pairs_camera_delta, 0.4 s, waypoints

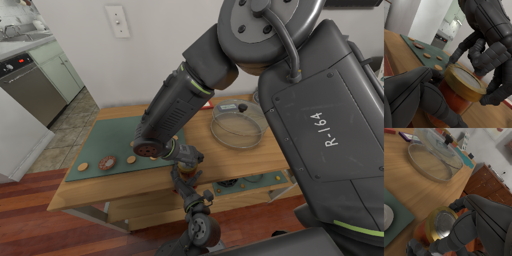R -16 124 468, 0 70 71, 97 -19 18, 68, tips 16 0 105, 19 81 106, 4 80 106, -9 36 47, -18 35 43. L -16 161 500, 25 -45 86, 97 19 -18, 81, tips 13 11 103, 18 -89 104, 4 -90 106, -11 -91 102, -24 -88 86. Base. Head -11 45. Camera 1277, 0 -71 -71

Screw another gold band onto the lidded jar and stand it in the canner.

R: position x=+0 y=-18 z=-17 rotation rx=+0.0 ry=-0.1 rz=+0.0 grip=-15 thumb thumb_x=-3 thumb_y=+35 thumb_z=-4 index index_x=-1 index_y=-17 index_z=+1 middle middle_x=+1 middle_y=-18 middle_z=-1 ring ring_x=+0 ring_y=+0 ring_z=+0 little little_x=+0 little_y=+0 little_z=+1 | L: position x=+0 y=+0 z=+0 thumb thumb_x=+0 thumb_y=-1 thumb_z=+1 index index_x=+0 index_y=+0 index_z=+0 middle middle_x=+0 middle_y=+0 middle_z=+0 ring ring_x=+0 ring_y=+0 ring_z=+0 little little_x=+0 little_y=+0 little_z=+0 | base forward=+0 left=+0 turn_left=+0.0
